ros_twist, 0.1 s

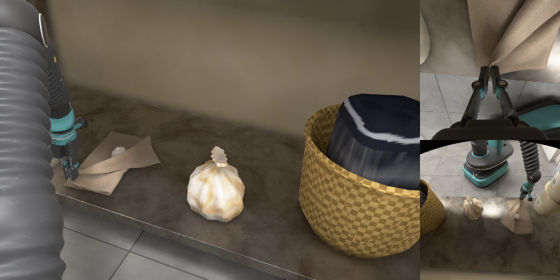R 138 633 198, 0 0 -100, 80 -60 0, 6. Camera 156 -227 870, 36 74 -57, 91 -41 5

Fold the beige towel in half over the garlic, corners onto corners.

twist: {linear: {x: -0.023, y: 0.021, z: -0.041}, angular: {x: 0.00, y: 0.00, z: 0.00}}
gripper: {position: 0.008}
